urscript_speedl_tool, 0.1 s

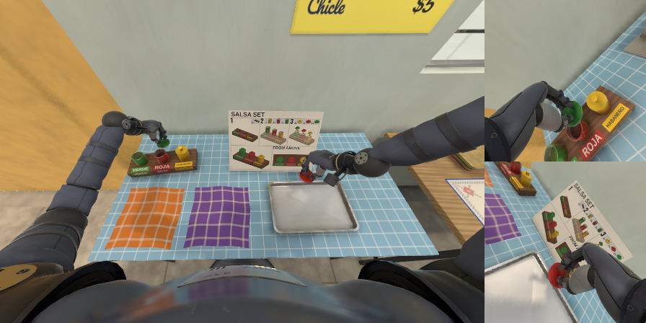R 249 519 307, 0 100 0, -50 0 87, 8, tips 15 34 124, 24 58 126, 6 57 125, -10 43 56, -22 42 51. L -367 545 496, 0 100 0, -17 0 -98, 8, tips 15 -35 125, 25 -59 126, 6 -57 125, -10 -42 56, -22 -42 51. Base. Head 0 55. Camera 720, 0 82 57, 100 0 0

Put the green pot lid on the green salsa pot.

speedl(in_tool([0.000, 0.000, 0.000, 0.00, 0.00, 0.00]), a=5) # right
rq_move(255) # right
set_thumb([0.000, 0.000, 0.000]) # right
set_index([0.000, 0.000, 0.000]) # right
set_middle([0.000, 0.000, 0.000]) # right
set_ring([0.000, 0.000, 0.000]) # right
set_little([0.000, 0.000, 0.000]) # right
speedl(in_tool([-0.213, 0.067, 0.021, 0.00, 0.00, 0.00]), a=5) # left
rq_move(255) # left
set_thumb([0.000, 0.000, 0.000]) # left
set_index([0.000, 0.000, 0.000]) # left
set_middle([0.000, 0.000, 0.000]) # left
set_ring([0.000, 0.000, 0.000]) # left
set_little([0.000, 0.000, 0.000]) # left
set_base([0.000, 0.000, 0.00])
set_head([0.00, 0.00])
